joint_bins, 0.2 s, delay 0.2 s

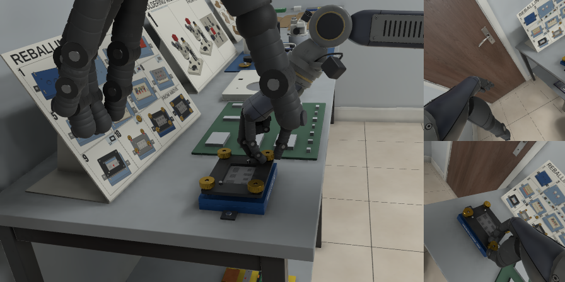R joints -7 -11 5 106 15 -60 -23, 405 -152 49, 1 0 -100, 93 37 0, 14, tips 16 30 124, 24 57 124, 11 61 125, -10 40 63, -21 39 57. L joints -36 76 81 135 -47 -107 -85, 362 290 302, 0 0 -100, -100 0 0, 96, tips 15 12 123, 21 -106 124, 4 -106 125, -13 -107 122, -28 -104 102. Torso joints 640. Base. Camera 272 521 390, 30 -86 -41, -95 -29 -9

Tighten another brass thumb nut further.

128 128 128 128 128 128 128 0 128 128 128 128 128 127 128 128 128 128 129 126 127 128 127 128 128 128 128 128 128 128 255 128 128 128 128 128 128 128 128 128 128 128 128 128 128 128 128 128 128 128
